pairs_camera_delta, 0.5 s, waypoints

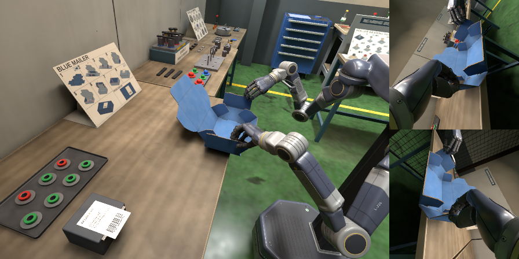R 279 -153 1078, -61 56 57, -57 19 -80, 0, tips 15 37 124, 21 48 122, 5 56 126, -13 62 120, -28 52 109. L 168 52 812, -55 46 70, 2 85 -53, 0, tips 15 -38 124, 22 -48 122, 4 -56 124, -13 -62 119, -28 -54 109. Base. Camera 1481, 8 -79 -61

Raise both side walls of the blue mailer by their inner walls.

R: position x=+27 y=-9 z=+18 rotation rx=-0.9 ry=+3.2 rz=+2.1 thumb thumb_x=+13 thumb_y=+30 thumb_z=-15 index index_x=-1 index_y=-9 index_z=-5 middle middle_x=+0 middle_y=-7 middle_z=-3 ring ring_x=+1 ring_y=-7 ring_z=-3 little little_x=+0 little_y=+0 little_z=+0 | L: position x=+8 y=-17 z=+24 rotation rx=-0.2 ry=+2.9 rz=+1.7 thumb thumb_x=+14 thumb_y=-29 thumb_z=-14 index index_x=-2 index_y=+10 index_z=-5 middle middle_x=+0 middle_y=+6 middle_z=-2 ring ring_x=+1 ring_y=+3 ring_z=+0 little little_x=+0 little_y=+1 little_z=+0 | base forward=+8 left=-1 turn_left=+3.3
